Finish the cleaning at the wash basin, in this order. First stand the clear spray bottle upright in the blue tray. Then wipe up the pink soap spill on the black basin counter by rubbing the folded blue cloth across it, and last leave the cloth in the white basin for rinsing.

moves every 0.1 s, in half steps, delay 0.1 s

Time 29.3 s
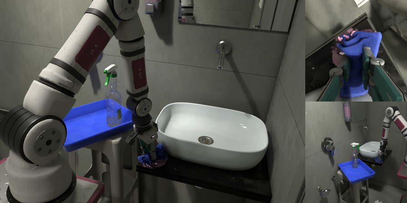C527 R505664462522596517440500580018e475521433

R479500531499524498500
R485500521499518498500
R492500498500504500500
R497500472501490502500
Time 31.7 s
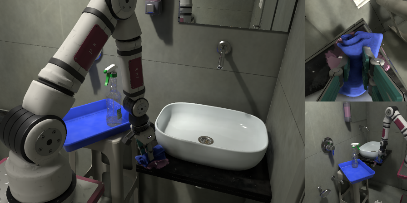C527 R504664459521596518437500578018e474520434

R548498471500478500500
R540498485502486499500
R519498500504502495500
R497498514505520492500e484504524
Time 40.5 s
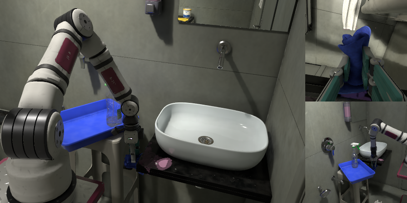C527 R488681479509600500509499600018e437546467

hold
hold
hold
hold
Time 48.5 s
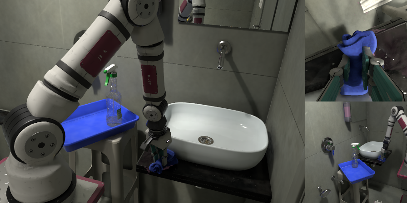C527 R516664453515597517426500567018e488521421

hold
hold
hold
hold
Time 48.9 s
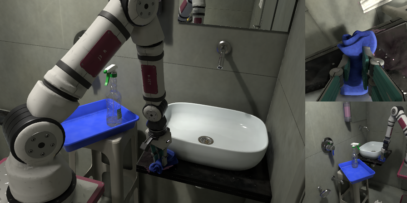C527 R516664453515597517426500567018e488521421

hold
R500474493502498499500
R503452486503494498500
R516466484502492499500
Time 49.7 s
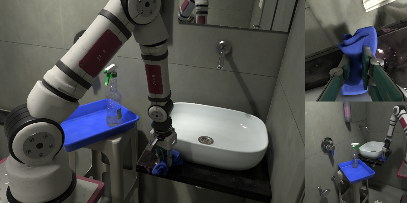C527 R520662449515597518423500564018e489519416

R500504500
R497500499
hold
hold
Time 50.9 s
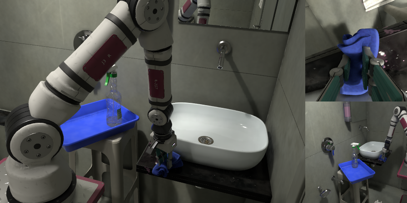C527 R520664449515597519423500563018e494522414

hold
hold
hold
hold
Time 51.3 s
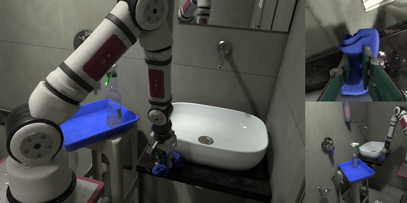C527 R520664449515597519423500563018e494522414

hold
hold
hold
hold
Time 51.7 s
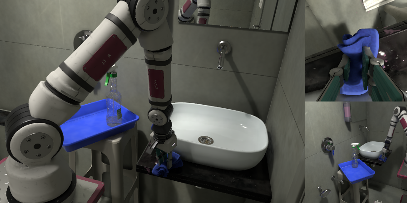C527 R520664449515597519423500563018e494522414

hold
hold
hold
hold
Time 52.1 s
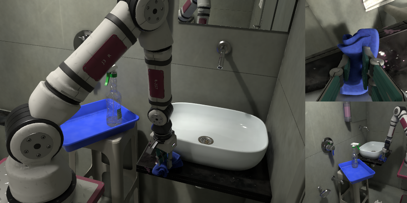C527 R520664449515597519423500563018e494522414

hold
hold
hold
hold
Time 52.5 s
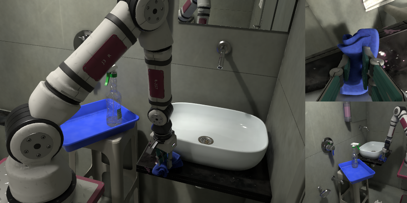C527 R520664449515597519423500563018e494522414

hold
hold
hold
hold
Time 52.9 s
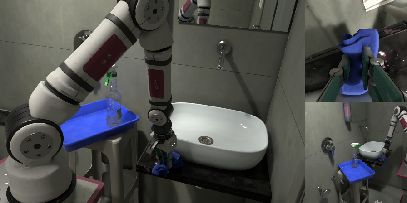C527 R520664449515597519423500563018e494522414

hold
hold
hold
hold
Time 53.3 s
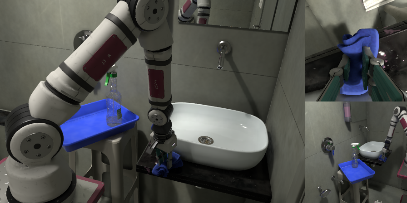C527 R520664449515597519423500563018e494522414

hold
hold
hold
hold
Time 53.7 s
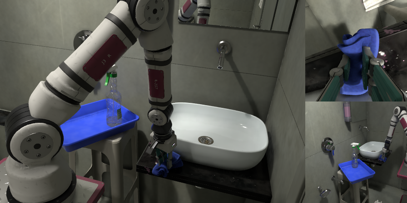C527 R520664449515597519423500563018e494522414

hold
hold
hold
hold
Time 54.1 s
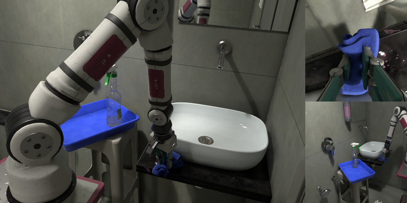C527 R520664449515597519423500563018e494522414

hold
hold
hold
hold
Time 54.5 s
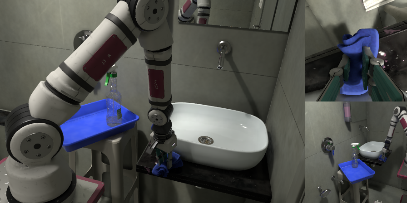C527 R520664449515597519423500563018e494522414

hold
R481482488497494502500
R460466475493490504500
R436474459491490505500
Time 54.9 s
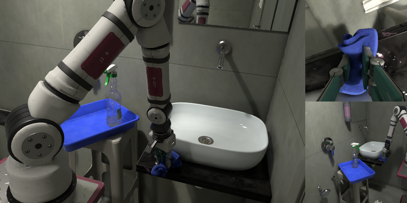C527 R518662448514597518421500562018e491520415

R419500446490488506500
R420532448490486506500e548518460
R434554460492488507500e585552459
R459572482496490505500
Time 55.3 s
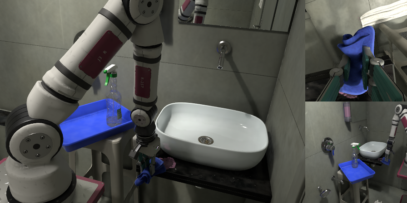C527 R504663439510599512417501556018e490518411

R481574507499492503500
R499552529
R504520537
R490498529500498500500
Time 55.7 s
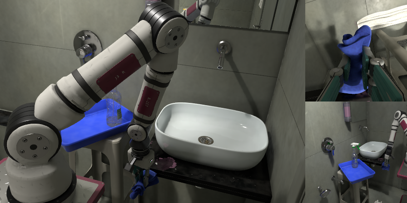C527 R499679440507599510415500553018e506533411

R475488517
R490478503
R513466495
R518452494502502499500e461452489
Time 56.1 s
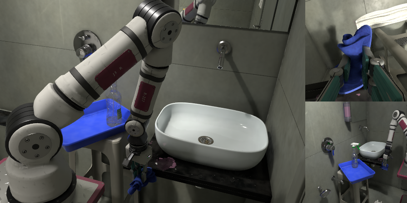C527 R496677443507599510415501553018e503532416

R511436496505506497500
R513420499508510493500
R522414506509512492500
R542436528511514491500
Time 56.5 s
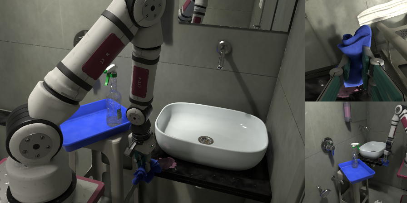C527 R501661443511598514418501558018e492519411

R562468545511514491500
R560500546509510495500
R545520536507508496500
R528536523
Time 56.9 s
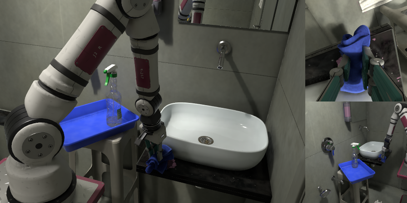C527 R512657452517597520424500565018e485515413

R512540512502504496500e575550474
R496524512506514494500
R485504518509528492500
R481500523510534489500
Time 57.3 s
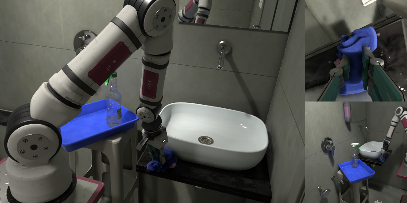C527 R514663455522595520429501571017e498523409

R481500523510536489500
R481500523508536493500
R478500525504536495500e504522535
R473502530501536497500
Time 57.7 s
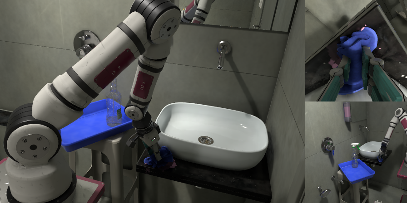C527 R510663460533593519450501586017e501527411

R469502535500534500500
R464502545499532505500
R463502555497532511500e486522550
R469506565497536511500e494528548
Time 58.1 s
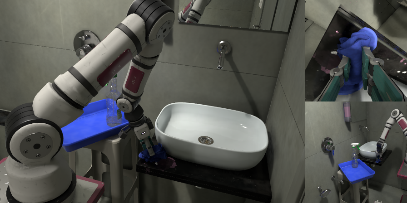C527 R505663467536593511468500595017e499530420

R478508569499536510500e498536548
R486508571500536507500e500540547
R494508569501534506500
R501508560502528503500
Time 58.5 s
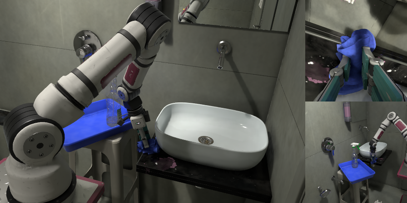C527 R500664484530595500496501600017e497536430

R503508547501520502500
R502508527500512500500
R502506508
hold
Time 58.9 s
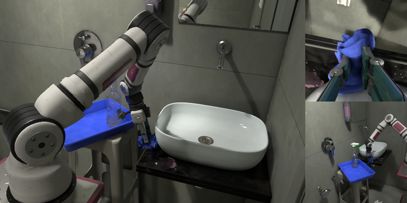C527 R500665492529596497508501600017e497542436

hold
hold
hold
hold
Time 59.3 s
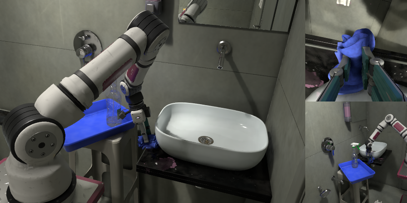C527 R500665492529596497508501600017e497542436

hold
hold
hold
hold
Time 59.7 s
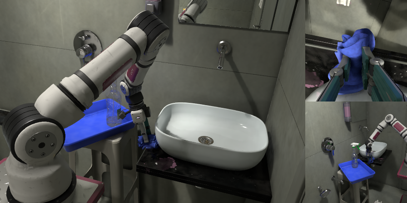C527 R500665492529596497508501600017e497542436

hold
hold
hold
hold
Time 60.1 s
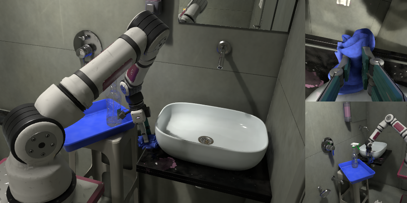C527 R500665492529596497508501600017e497542436

hold
hold
hold
hold
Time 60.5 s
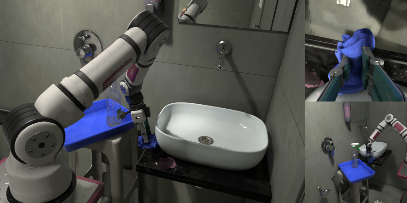C527 R500665492529596497508501600017e497542436

hold
hold
hold
hold
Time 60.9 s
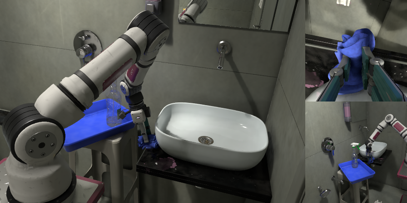C527 R500665492529596497508501600017e497542436

hold
hold
hold
hold
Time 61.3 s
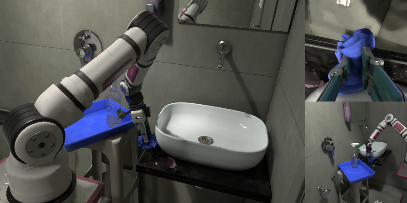C527 R500665492529596497508501600017e497542436

hold
hold
hold
hold
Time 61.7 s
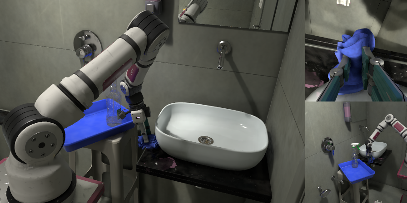C527 R500665492529596497508501600017e497542436

hold
hold
hold
hold
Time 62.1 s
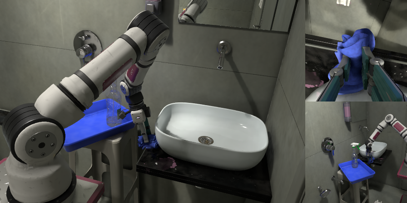C527 R500665492529596497508501600017e497542436

hold
hold
hold
hold
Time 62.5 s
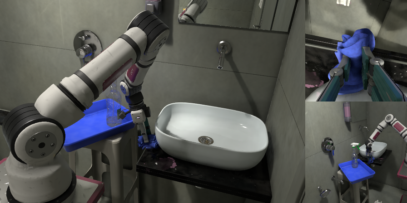C527 R500665492529596497508501600017e497542436

hold
hold
hold
hold
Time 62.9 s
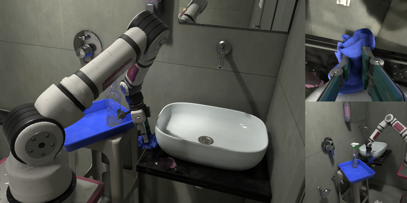C527 R500665492529596497508501600017e497542436

hold
hold
hold
hold
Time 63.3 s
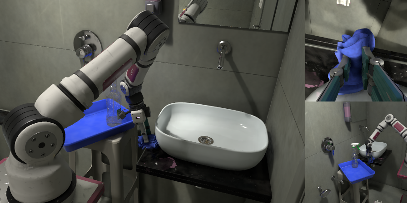C527 R500665492529596497508501600017e497542436

hold
hold
hold
hold
